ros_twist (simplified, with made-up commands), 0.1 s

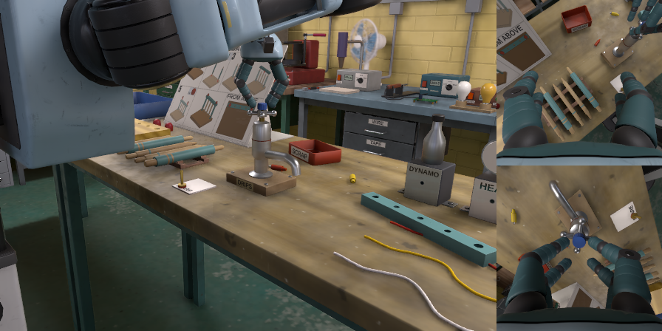R 457 -24 1040, 0 0 -100, -82 57 0, 25, tips 18 -21 132, 19 20 131, -19 20 131, -19 -20 131. L 415 209 1115, 46 -36 -81, -62 -79 0, 112, tips 19 66 131, 19 -66 131, -19 -66 131, -19 66 131. Base. Camera -170 -652 1174, 65 69 -30, 73 -68 1

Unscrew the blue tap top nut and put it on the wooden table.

right_twist: {linear: {x: 0.011, y: -0.031, z: -0.007}, angular: {x: 0.00, y: 0.00, z: -1.93}}
right_gripper: {position: 0.025}
right_thumb: {thumb_x: 0.000, thumb_y: 0.000, thumb_z: 0.000}
right_index: {index_x: 0.000, index_y: 0.000, index_z: 0.000}
right_middle: {middle_x: 0.000, middle_y: 0.000, middle_z: 0.000}
right_ring: {ring_x: 0.000, ring_y: 0.000, ring_z: 0.000}
left_twist: {linear: {x: 0.000, y: 0.000, z: 0.000}, angular: {x: 0.00, y: 0.00, z: 0.00}}
left_gripper: {position: 0.112}
left_thumb: {thumb_x: 0.000, thumb_y: 0.000, thumb_z: 0.000}
left_index: {index_x: 0.000, index_y: 0.000, index_z: 0.000}
left_middle: {middle_x: 0.000, middle_y: 0.000, middle_z: 0.000}
left_ring: {ring_x: 0.000, ring_y: 0.000, ring_z: 0.000}
cmd_vel: {linear: {x: 0.000, y: 0.000}, angular: {z: 0.00}}
